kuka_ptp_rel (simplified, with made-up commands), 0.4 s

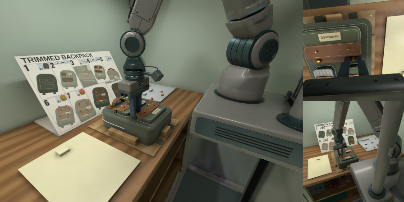R joints -46 29 -8 128 10 23 -151, 361 242 91, 0 0 -100, -2 100 0, 18. Torso joints 555. Base. Camera 94 587 324, 46 -79 -40, -86 -51 3

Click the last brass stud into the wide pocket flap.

PTP_REL {A1 -0.36, A2 -1.48, A3 -0.39, A4 -0.16, A5 -0.66, A6 1.64, A7 0.65}
